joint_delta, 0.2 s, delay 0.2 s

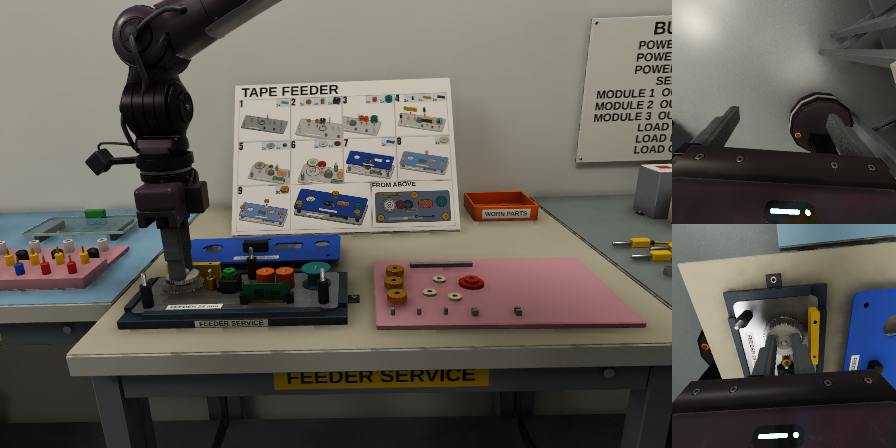R joints 64 0 -94 34 -66 -11 83, 556 -48 52, 0 0 -100, 64 -77 0, 19. L joints 74 58 -94 85 -72 -7 115, 486 356 158, 0 0 -100, 0 -100 0, 110. Torso joints 945. Base. Camera -14 278 307, 63 -71 -31, -76 -65 -4

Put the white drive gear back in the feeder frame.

R500497499495499501499511 L500500500500500500500500 B500500500
